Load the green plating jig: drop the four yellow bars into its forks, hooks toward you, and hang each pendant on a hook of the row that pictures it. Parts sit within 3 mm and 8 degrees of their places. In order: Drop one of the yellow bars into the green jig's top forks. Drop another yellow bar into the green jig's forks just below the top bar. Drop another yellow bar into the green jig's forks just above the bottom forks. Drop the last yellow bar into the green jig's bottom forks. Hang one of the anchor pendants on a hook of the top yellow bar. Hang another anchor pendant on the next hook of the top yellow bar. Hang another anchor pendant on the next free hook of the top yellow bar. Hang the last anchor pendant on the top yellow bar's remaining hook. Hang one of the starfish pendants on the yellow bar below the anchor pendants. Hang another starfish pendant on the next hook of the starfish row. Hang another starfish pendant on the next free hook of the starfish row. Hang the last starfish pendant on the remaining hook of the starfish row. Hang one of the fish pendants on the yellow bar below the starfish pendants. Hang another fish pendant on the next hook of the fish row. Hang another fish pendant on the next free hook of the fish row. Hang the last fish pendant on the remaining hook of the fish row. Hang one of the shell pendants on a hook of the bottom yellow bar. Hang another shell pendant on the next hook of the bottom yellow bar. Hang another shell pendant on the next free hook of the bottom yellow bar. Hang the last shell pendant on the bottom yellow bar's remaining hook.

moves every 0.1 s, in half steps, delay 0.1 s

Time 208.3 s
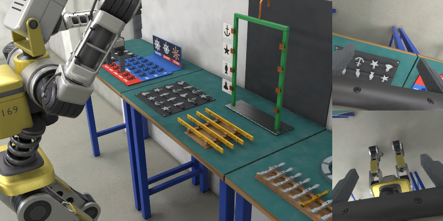C528 R466587541500600500555500417110e471547470 L439644617500600500444500583110e371600636

hold
B501500506
B504500521
B509500539
L499502503 B512501552
B512501556
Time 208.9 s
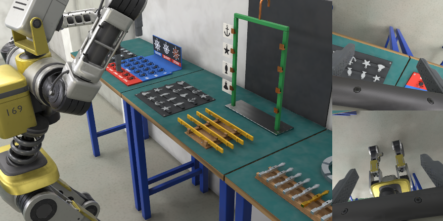C528 R465587548500600500562500421110e474547476 L433644622500600500438500578110e365600636

R499500503 L498500501 B511500551
B508500538
B504500519
R501500497 B507500504
L501498497 B519500498
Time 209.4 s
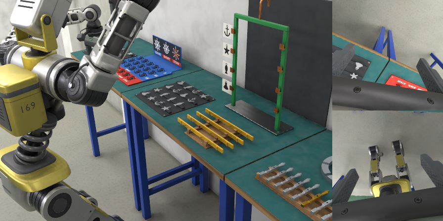C528 R462588562500600500572500431110e482547494 L420644630500600500428500569110e349600634

B535500498
B548500499
B555500500
B556500500
B552500500
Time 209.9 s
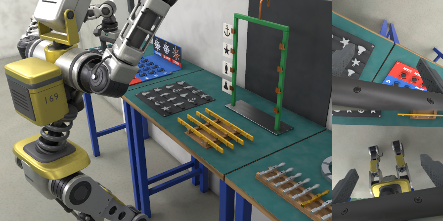C528 R478588577500600500572500430110e496547507 L436644646500600500428500570110e363600648

L500500500 B542500499
B528500500
B512500500
B501500495
B495500484
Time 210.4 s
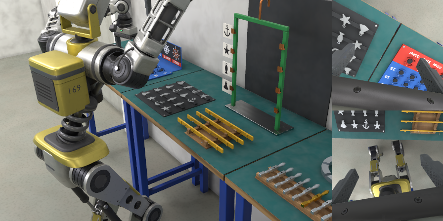C528 R490588589500600500572500430110e509547521 L448645658500600500428500570110e377600662

B494500472
R501500497 L502500499 B494500461
R501500497 L502500499 B493501451
L502500499 B491501442
B489501434
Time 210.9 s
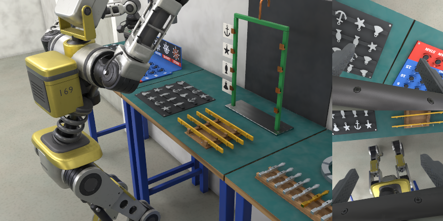C528 R493588576500600500561500421110e504547508 L461644650500600500438500579110e388600664

B489500428
L502500499 B488501424
B488501422
B487501421
B488501423
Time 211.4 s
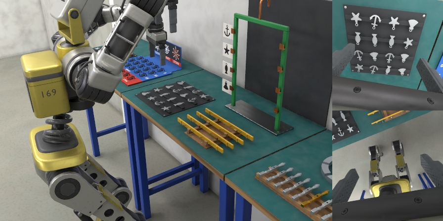C528 R494587550500600500537500407110e487547483 L484644630500600500462500593110e418600664

B488501426
R500500500 B489501431
B490500438
B492500447
L498500501 B493500457
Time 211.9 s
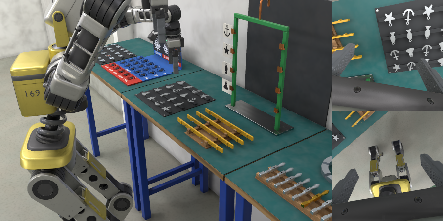C528 R489587526500600500512500401110e464547462 L500644606500600500487500599110e446600655

R501500502 B495500468
L499500503 B496500479
R501500502
hold
hold
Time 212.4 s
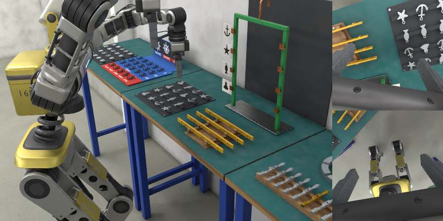C528 R486587519500600500504500400110e454547456 L504644598500600500496500600110e456600650

hold
R500500500
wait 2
R500504500 L500504500
R500514500e500514500 L500514500e500514500
R500530500e500532500 L500530500e500530500
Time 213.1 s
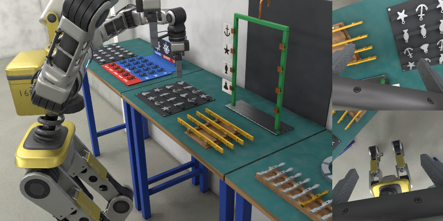C528 R486588520500600500504500400110e454547457 L504645598500600500496500600110e455600650

R500544500e500544500 L500544500e500544500
R500552500e501546497 L500552500e500548500
R500550500e501544497 L500550500e500546500
R500544500e501542497 L500544500e500542500
R500540500e500540500 L500540500e500540500
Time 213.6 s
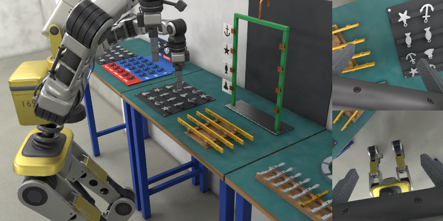C528 R486599519500600500504500400110e454558456 L504656598500600500496500600110e455611651

R500540500e500540500 L500540500e500540500
R500538500e500540500 L500538500e500540500
R500530500e499538503 L500530500e500536500
R500516500e497526503 L500516500e501524497
hold
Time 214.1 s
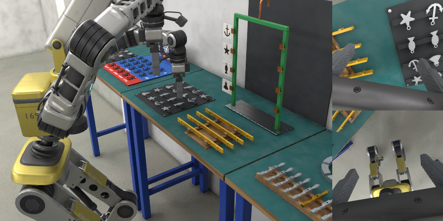C528 R486610519500600500504500400110e454569456 L504667598500600500496500600110e455622651

hold
L500500500
hold
R501500497 L500502500500500500496
R501500483 L499502496504504499500
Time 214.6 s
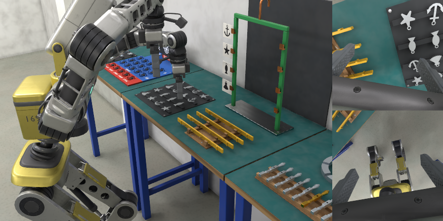C528 R486610519500600500504500400110e454570457 L504667598500600500496500600110e455623650

R502500463 L499502490511510494490
R502500438 L498500482518516490500
R504500418e479520438 L499500477521518488492
R504500406e474524431 L500500475523522488500
R503500402e474530431 L497500473525524487492
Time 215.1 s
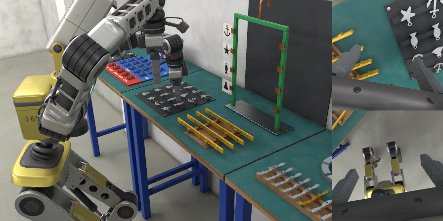C528 R487610505500600500504500400110e452573447 L503667594508599513507487599090e459622647

R504500399e476534434 L497502473525524485500
R505500401e475536439 L499502473525522485492
R504502406e476536447 L499500473525522487500e530476463
R503502415e478534455 L499498471525524487492e526464459
R502500432e483526468 L499498471525524487500e525458456
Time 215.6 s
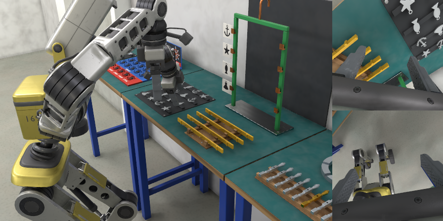C528 R488610479500600501504501400110e445582429 L503667587525591532525462589066e467617639

R503498453 L499498471525524487492e524456452
R502500474 L499500471525524487500e522456446
L499500471525522485492e519454443
L499498471525522485500e517454437
L499496471525524487492e513454432
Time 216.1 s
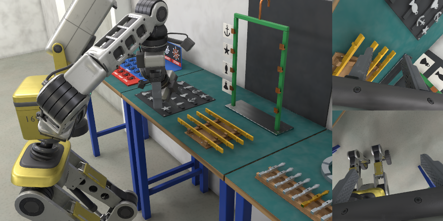C528 R488610470500600500504500400110e442587424 L503667579545577545536439570050e473605625

L500496468525524487500e510454431
R500500500 L500498468525522487492e508460423
L500498468525522487500e508472425
L498498469525524487492e504476425
L497506467523524488500e505486422
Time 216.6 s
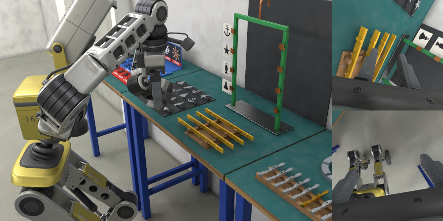C528 R489610470500600500504500400110e442586424 L502666570565557549540418542026e476594601

L497518467523524486497e505494416
L499546473520518489500e515522415
L500572481515512493500e523550425
L501572489508506497500
L499554496
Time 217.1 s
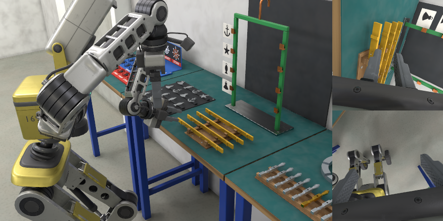C528 R489610470500600500504500400110e442586424 L502677564576544547538410523023e479598584

L498530501
hold
L500502500
hold
L502500499
L510506505
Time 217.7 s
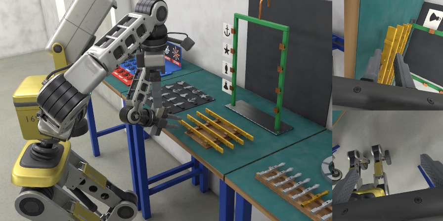C528 R488610470500600500504500400110e442586424 L502683564577544547538410523023e482604580

L520512510499502498500
L523514513
L522512514
L519510513
L518510509
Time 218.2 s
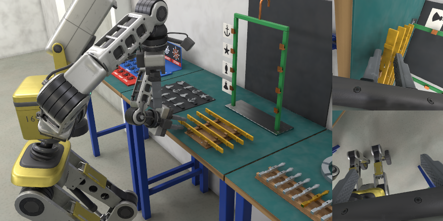C528 R488610470500600500504500400110e442587424 L507686566577544546537410523023e482605582

L511506507
hold
L500500500
L499500498500500500477
hold
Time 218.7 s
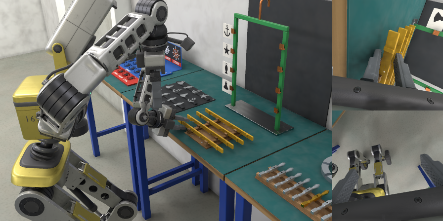C528 R488610470500600500504500400110e442587424 L509687568577544546537410523023e483606584

hold
L500500500
hold
L500486500
L500466500
L505440503e480448522
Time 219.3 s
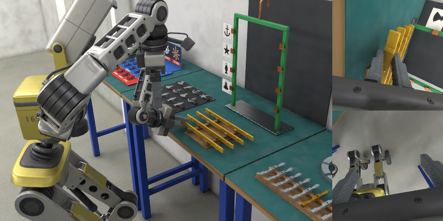C528 R489610470500600500504500400110e442587424 L509685567577544546538410522016e482605584

L511420509e470432536
L527408516e463428553
L545404527e457434567
L556408534e454444570
L558410535e455454566
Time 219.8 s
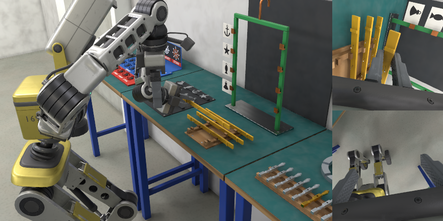C528 R489610470500600500504500400110e442587424 L518660573577544546538410522016e471586599

L561410536e455462560
L561410536e462478562
L561410536e473498564
L561410536
L561412536
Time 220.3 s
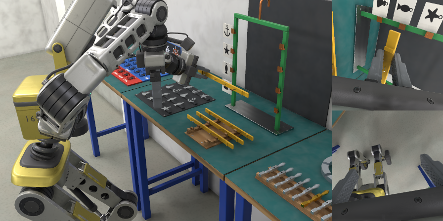C528 R489610470500600500504500400110e442586424 L532639582577544546538410523016e463581613

L559410537
L559410537
L559412537
L558414535e494494496
L555418532e499494490
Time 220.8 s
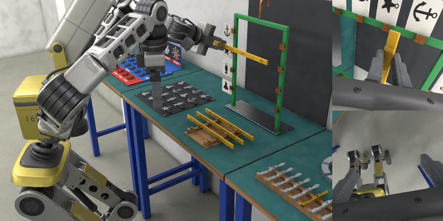C528 R489610470500600500504500400110e442586424 L549615592577544546538410523016e459580619

L544432525e502496489
L532454519
L518474509
hold
L500498500
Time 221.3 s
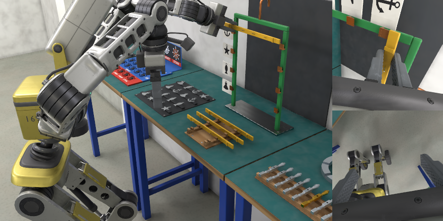C528 R489610470500600500504500400110e442586424 L558602597577544546538410522016e459579617

hold
hold
hold
L513502506496498501500
L524504515495498504500
L529506518495498504500
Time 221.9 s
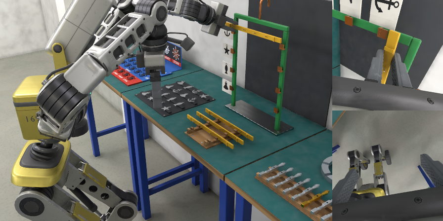C528 R488610470500600500504500400110e442586424 L560603599576546546539411524016e461580617

L527506516497498503500
L518514509
L508520504
L501524502
L500522500
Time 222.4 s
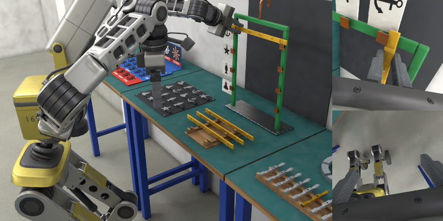C528 R489610470500600500504500400110e442586424 L564606601575547546540412525016e463583616

L499514498
hold
L498500501498500501500
hold
hold
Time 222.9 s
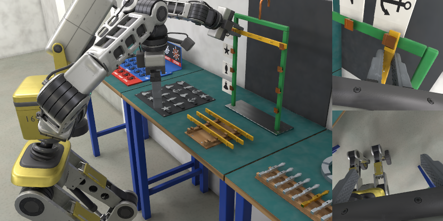C528 R489610470500600500504500400110e442586424 L564608601575548546540412526016e464584617

L498500501500500500510
L498500501500500500508
hold
hold
L499498496
L486490490
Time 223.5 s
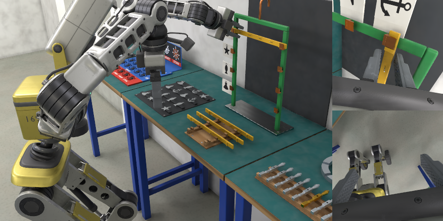C528 R488610470500600500504500400110e442587424 L564608601575548546541412526024e464584617

L468484479e481480500
L447496469e474476505
L437520462e475480508
L439554464499500498500e486492509
L446582466e497502505
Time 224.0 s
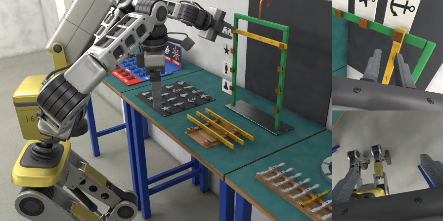C528 R488610470500600500504500400110e442586424 L554608595575548546540412525024e459580618

L449594469502500499500e508508499
L449596469e515510493
L449596469e521512487
L449596469500500500500e527514480
L449594469e531518473
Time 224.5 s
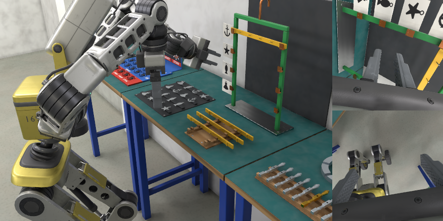C528 R488610470500600500504500400110e442587424 L540632586576546546539411525024e461581617

L449594469502500499500e537524466
L449594469e541530459
L449594469e543536452
L447594469499500498500e545544447
L449594469e546550442
